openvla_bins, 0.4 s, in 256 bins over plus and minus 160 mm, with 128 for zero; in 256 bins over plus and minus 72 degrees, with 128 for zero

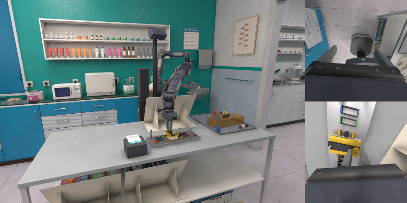R 114 186 1190, 1 97 23, -59 -18 78, 23. L 419 -342 2056, 1 97 23, 26 22 -94, 110. Base. Camera 537, -1 -97 -23

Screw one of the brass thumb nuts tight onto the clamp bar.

128 128 128 128 127 128 79 128 128 128 128 128 128 255 128 128 128
